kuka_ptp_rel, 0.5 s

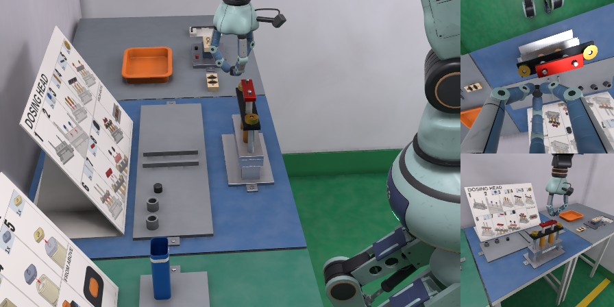R joints 16 4 105 3 60 -64, 400 -112 205, 1 0 -100, 69 72 0, 12, tips 0 -13 146, 12 7 146, -14 8 146. Torso joints 202. Camera 457 1102 811, -3 -82 -56, -100 3 1

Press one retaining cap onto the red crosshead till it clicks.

PTP_REL {A1 -1.46, A2 -4.18, A3 5.15, A4 -0.25, A5 -0.92, A6 -4.99}
GRIP(0.0)
